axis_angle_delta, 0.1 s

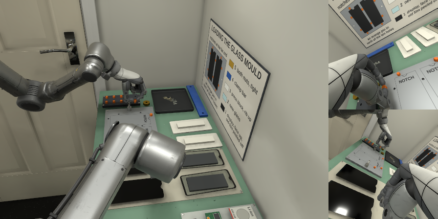R 639 -58 92, 2 12 -99, 17 98 12, 0, tips 22 47 87, 19 51 134, 7 47 80, -11 44 72. L 605 335 58, 7 -5 -100, -97 -22 -5, 1, tips 18 -38 122, 19 -63 124, 7 -48 74, -11 -44 66. Base. Camera 581 -498 611, 14 80 -58, 99 -15 2

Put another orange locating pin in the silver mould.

right position: 0.0 0.0 0.0; gripper: 0.0; thumb: 0.0 0.1 0.0; index: 0.0 0.1 0.1; middle: 0.0 0.0 0.0; ring: 0.0 0.0 0.0
left position: 1.2 -5.3 0.0; rotation: -0.10 0.00 -1.00 7.5; gripper: 0.0; thumb: 0.0 -0.1 0.0; index: 0.0 0.2 -0.1; middle: 0.0 0.0 -0.1; ring: 0.0 0.0 -0.1
base: 0.0 0.0 0.0
